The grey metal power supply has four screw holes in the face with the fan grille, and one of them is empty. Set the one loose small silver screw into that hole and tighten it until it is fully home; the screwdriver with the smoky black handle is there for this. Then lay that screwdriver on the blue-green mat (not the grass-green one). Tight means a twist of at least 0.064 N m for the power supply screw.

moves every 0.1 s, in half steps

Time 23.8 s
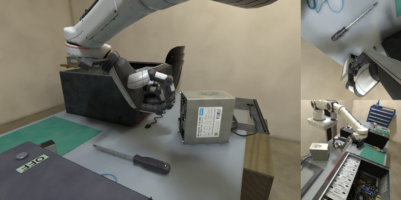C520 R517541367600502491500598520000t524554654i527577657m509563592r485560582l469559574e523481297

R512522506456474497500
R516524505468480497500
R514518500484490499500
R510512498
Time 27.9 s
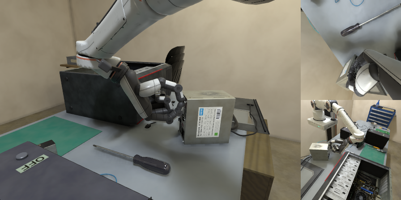C520 R524547369600500503500600500000t525556654i527575656m509563592r486560581l469559574e525480298

hold
hold
hold
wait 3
R504496498
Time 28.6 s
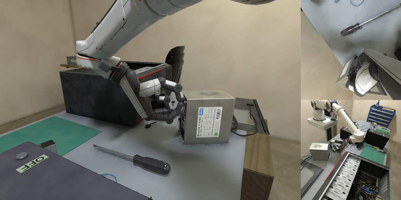C520 R524547369600500503500600500000t525556654i527575656m509563592r486560581l469559574e525480298

hold
hold
hold
hold
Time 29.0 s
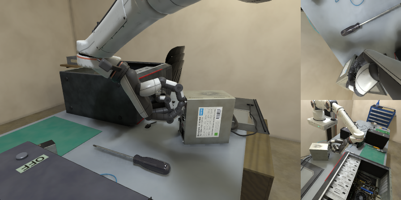C520 R524546369600500503500600500000t525556654i527575656m509563592r486560581l469559574e525480298

hold
hold
hold
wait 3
R500498498
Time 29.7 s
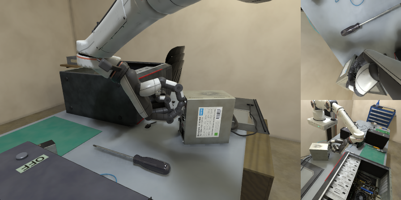C520 R524546369600500503500600500000t525556654i527575656m509563592r486560581l469559574e525480298

R496498498
R494500496
R494500496
R494498498
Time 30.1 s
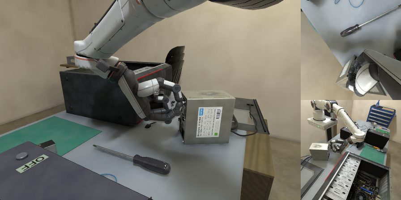C520 R523547369600500503500600500000t525556654i527575656m509563592r486560581l469559574e524481298

R494496498
R494498498500500504500
R496496502500500508500
R498496502500500508500
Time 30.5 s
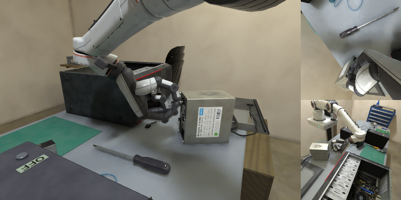C520 R521547369600504503496600499000t525556654i527575656m509563592r486560581l469559574e524482298

R500496502500500510500
R500496502502500510500
R502494502502500510500
R502496500500500510500
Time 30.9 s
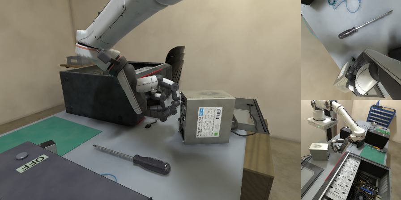C520 R521547370599510503490599500000t525556654i527575656m509563592r486560581l469559574e525478298

R500494502500500510500
R500496502500500508500
R502496500500500506500
R502496500
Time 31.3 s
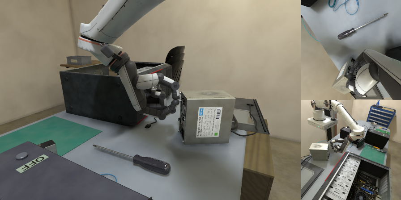C520 R521546370599515502485599499000t525556654i527575656m509563592r486560581l469559574e527474298

hold
hold
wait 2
R504498496
R508496496
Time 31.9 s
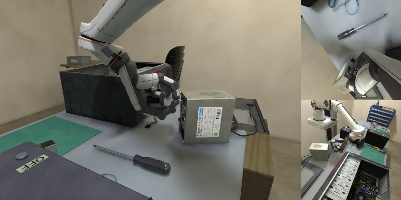C520 R521546370599515502485599499000t525556654i527575656m509563592r486560581l469559574e527474298

R510496496
R508496498
R508496498
R508496496
